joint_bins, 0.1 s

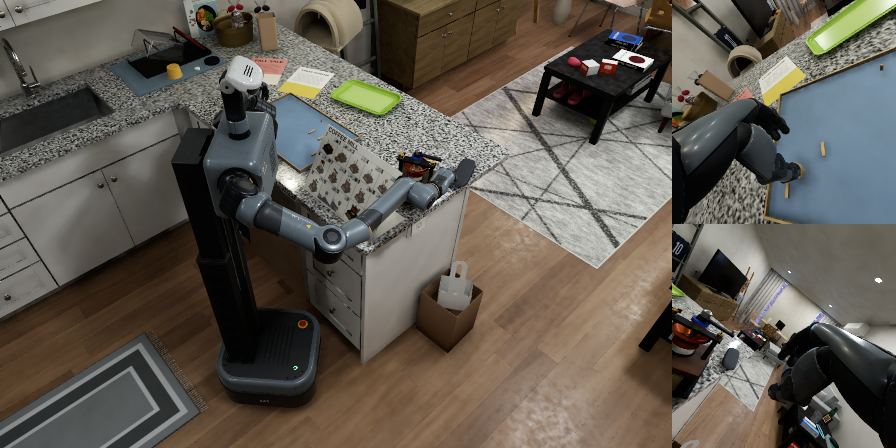R joints 66 33 -61 79 81 -19 -9, 712 106 284, 30 49 -82, 43 70 57, 40, tips 17 18 124, 26 75 125, 6 75 125, -13 40 66. L joints -44 33 74 74 55 -60 -7, -100 829 133, 0 -1 -100, -29 -96 1, 49, tips 17 -14 124, 27 -80 125, 6 -80 125, -13 -41 67. Torso joints 840. Base. Camera 496 -1287 1494, -8 69 -71, 100 10 -2

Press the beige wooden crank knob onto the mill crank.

128 128 128 128 128 128 128 108 128 128 128 128 128 128 128 128 128 128 128 128 131 130 127 116 128 134 124 130 128 128 128 128 128 128 128 128 128 128 128 128 128 128 128 128
